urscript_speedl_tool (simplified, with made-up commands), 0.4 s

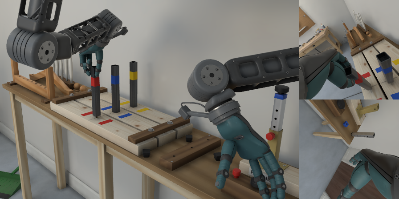R 184 368 553, -10 64 -76, 88 41 23, 96, tips 15 -12 123, 21 106 124, 4 106 125, -13 107 122. L -210 337 1283, 1 100 0, 78 -1 -62, 19, tips 15 -30 125, 24 -66 126, 6 -63 126, -10 -40 66. Base. Camera 565, 0 33 94, 100 -1 0

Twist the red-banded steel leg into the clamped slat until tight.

right: speedl(in_tool([0.000, 0.000, 0.000, 0.00, 0.00, 0.00]), a=5)
right: rq_move(0)
right: set_thumb([0.000, 0.000, 0.000])
right: set_index([0.000, 0.000, 0.000])
right: set_middle([0.000, 0.000, 0.000])
right: set_ring([0.000, 0.000, 0.000])
left: speedl(in_tool([0.000, 0.001, 0.000, 0.01, 0.00, 0.00]), a=5)
left: rq_move(255)
left: set_thumb([0.015, -0.099, -0.064])
left: set_index([-0.009, 0.067, -0.027])
left: set_middle([-0.003, 0.057, -0.030])
left: set_ring([0.000, 0.000, -0.008])
set_base([0.000, 0.000, 0.000])
